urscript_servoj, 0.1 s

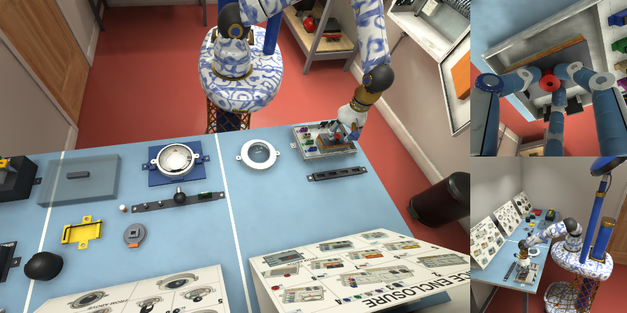R joints -95 54 -55 102 54 55 150, 320 389 902, 0 -1 -100, -68 -73 1, 23, tips 0 -18 145, 18 6 146, -7 20 145. Torso joints 583. Base. Camera 846 -12 1542, -55 4 -84, -1 100 6
servoj([-1.6576, 0.9392, -0.9543, 1.7869, 0.9346, 0.9541, 2.6104])
rq_move(214)
set_thumb([0.000, -0.018, 0.145])
set_index([0.018, 0.006, 0.146])
set_middle([-0.007, 0.020, 0.145])
set_torso([0.583])
set_base([0.000, 0.000, 0.0000])

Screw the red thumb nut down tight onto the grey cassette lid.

servoj([-1.6575, 0.9397, -0.9520, 1.7856, 0.9377, 0.9525, 2.6097])
rq_move(210)
set_thumb([0.000, -0.021, 0.145])
set_index([0.017, 0.008, 0.145])
set_middle([-0.011, 0.019, 0.145])
set_base([0.000, 0.000, -0.0002])
